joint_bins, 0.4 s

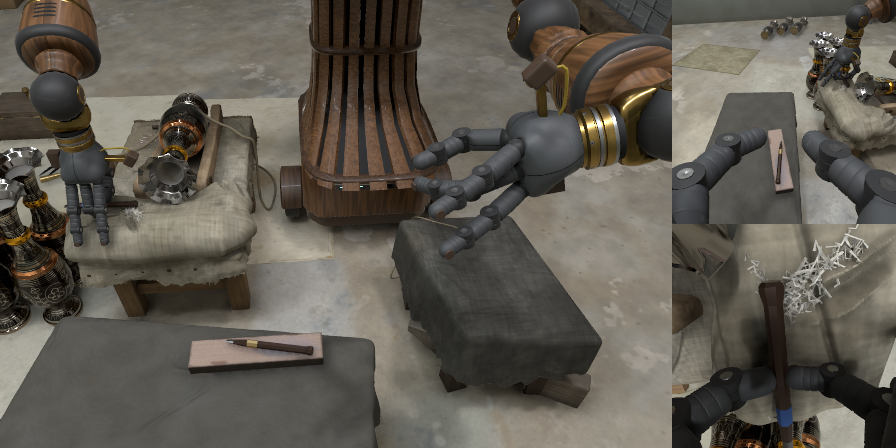R joints -28 62 96 59 -65 8, 321 -543 66, 1 0 -100, 100 -3 1, 5, tips 0 -14 128, 23 87 141, 0 9 130, -23 87 141. L joints 46 -5 57 69 -100 6, 650 -31 369, -16 -94 -32, -98 19 -8, 26, tips 0 23 145, 23 -102 129, 0 -21 147, -23 -102 129. Torso joints 360. Camera 1058 -163 684, -73 6 -68, 8 100 0

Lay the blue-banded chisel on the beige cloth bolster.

127 130 129 129 129 129 38 128 118 130 128 140 119 128 144 132 128 140 119 128 128 128 128 128 128 52 128 128 128 128 128 128 128 128 128 128 128 128 128
